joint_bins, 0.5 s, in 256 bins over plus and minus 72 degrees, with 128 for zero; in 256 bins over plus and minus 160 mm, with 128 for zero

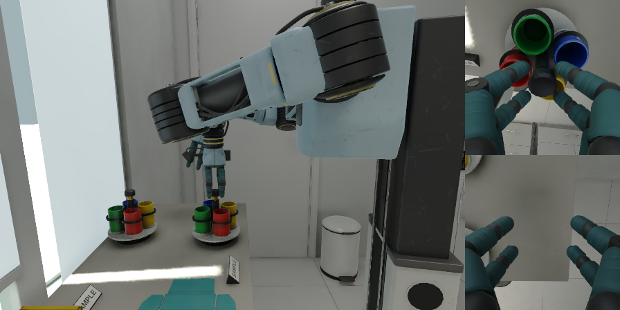R joints 30 61 -29 108 63 -86 106, 501 -330 193, 28 7 -96, 24 -97 0, 57, tips 19 -37 131, 19 37 131, -19 36 131, -19 -36 131. L joints 74 -9 -92 79 -106 87 20, 364 -140 152, 0 0 -100, 36 -93 0, 25, tips 18 21 131, 19 -21 131, -19 -21 131, -19 21 131. Torso joints 760. Base. Camera 119 615 411, 24 -95 -19, -97 -24 -2

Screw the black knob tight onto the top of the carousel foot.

128 128 128 128 128 128 128 130 128 128 128 128 128 128 128 128 128 128 128 128 120 127 136 127 118 135 231 57 128 128 128 128 128 128 128 128 128 128 128 128 129 128 128 128
